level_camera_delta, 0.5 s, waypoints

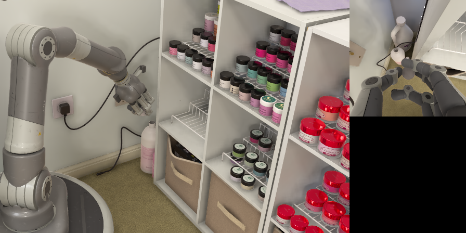R -76 867 1507, 37 85 38, 71 0 -71, 27, tips 0 -25 177, 30 -6 165, 0 26 179, -30 -23 136. Camera 1247, 3 51 86, 100 -6 0

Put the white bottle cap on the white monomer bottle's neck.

R478564567504487497485t500511497i500501501m500484495r500500501
